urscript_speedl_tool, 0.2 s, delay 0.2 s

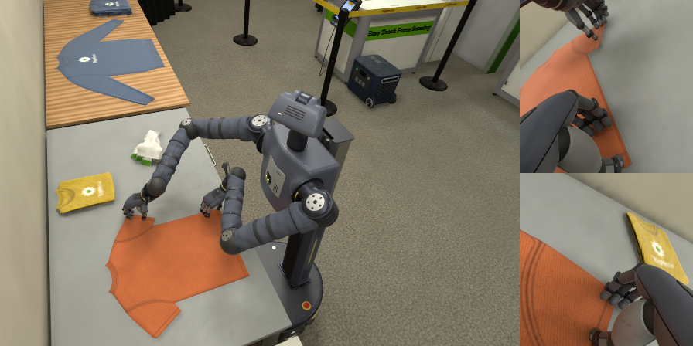R -430 1211 936, -1 100 0, -99 -1 11, 40, tips 15 19 124, 21 74 126, 4 75 125, -12 76 122, -28 77 109. L -113 1208 997, 0 100 0, 92 0 40, 40, tips 15 -20 124, 21 -74 125, 4 -75 125, -12 -75 122, -27 -77 109. Base. Camera 2026, 6 69 72, 100 -8 0

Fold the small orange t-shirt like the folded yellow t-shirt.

speedl(in_tool([-0.002, 0.000, -0.002, 0.00, 0.00, 0.00]), a=5) # right
rq_move(147) # right
set_thumb([0.000, 0.000, 0.000]) # right
set_index([-0.003, 0.005, -0.002]) # right
set_middle([0.000, 0.000, 0.000]) # right
set_ring([0.000, 0.000, 0.000]) # right
set_little([0.000, 0.000, 0.000]) # right
speedl(in_tool([-0.001, -0.002, 0.002, 0.00, 0.00, 0.00]), a=5) # left
rq_move(149) # left
set_thumb([0.000, 0.000, 0.000]) # left
set_index([0.000, 0.000, 0.000]) # left
set_middle([0.000, 0.000, 0.000]) # left
set_ring([0.000, 0.000, 0.000]) # left
set_little([0.000, 0.000, 0.000]) # left
set_base([0.000, 0.000, 0.00])
